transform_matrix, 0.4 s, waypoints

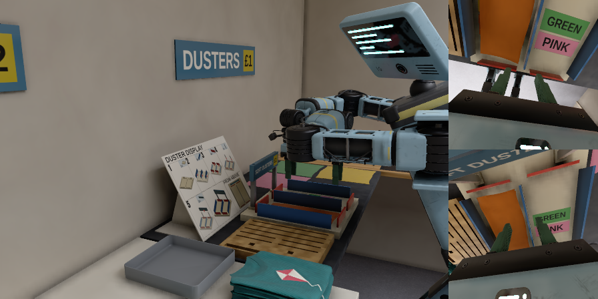R 526 -89 148, 0 -1 -100, 0 -100 1, 50. L 354 -89 149, 0 -1 -100, 0 -100 1, 50. Base. Camera 84 1266 551, 46 -86 -21, -88 -47 -1
right matrix: 1.000 0.002 0.001 0.526 0.002 -1.000 -0.006 -0.089 0.001 0.006 -1.000 0.148; gripper: 0.050
left matrix: 1.000 0.005 0.001 0.354 0.005 -1.000 -0.006 -0.089 0.000 0.006 -1.000 0.149; gripper: 0.050
base: 0.000 0.000 0.000

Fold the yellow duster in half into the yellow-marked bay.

right matrix: 1.000 0.002 0.001 0.526 0.002 -1.000 -0.005 -0.089 0.001 0.005 -1.000 0.148
left matrix: 1.000 0.005 0.001 0.354 0.005 -1.000 -0.005 -0.090 0.001 0.005 -1.000 0.149
base: 0.000 -0.030 0.000
